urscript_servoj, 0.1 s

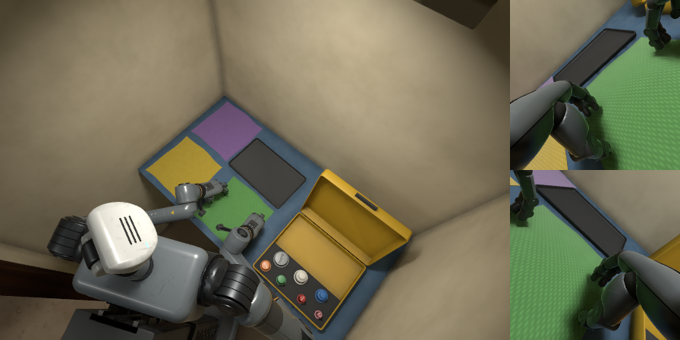R joints -20 45 -50 129 -26 -75 85, 331 -184 25, 0 0 -100, 93 -36 0, 55, tips 17 11 124, 27 82 125, 6 82 125, -13 40 67. L joints 8 31 -58 115 3 -59 34, 419 -2 27, 0 0 -100, -82 57 0, 55, tips 17 -11 123, 27 -82 125, 6 -83 124, -13 -41 66. Torso joints 731. Camera 33 -280 1261, 41 11 -91, 26 -96 0
servoj([-0.3423, 0.7924, -0.8796, 2.2542, -0.4579, -1.3069, 1.4857]) # right
rq_move(109) # right
set_thumb([0.017, 0.011, 0.124]) # right
set_index([0.027, 0.082, 0.125]) # right
set_middle([0.006, 0.082, 0.125]) # right
set_ring([-0.013, 0.040, 0.067]) # right
servoj([0.1471, 0.5387, -1.0180, 2.0011, 0.0543, -1.0378, 0.5955]) # left
rq_move(109) # left
set_thumb([0.017, -0.011, 0.123]) # left
set_index([0.027, -0.082, 0.125]) # left
set_middle([0.006, -0.083, 0.124]) # left
set_ring([-0.013, -0.041, 0.066]) # left
set_torso([0.731])

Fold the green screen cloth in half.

servoj([-0.3433, 0.7854, -0.8846, 2.2313, -0.4683, -1.2913, 1.4951]) # right
set_ring([-0.013, 0.041, 0.067]) # right
servoj([0.1419, 0.5345, -1.0214, 1.9805, 0.0451, -1.0168, 0.5969]) # left
set_ring([-0.013, -0.040, 0.066]) # left
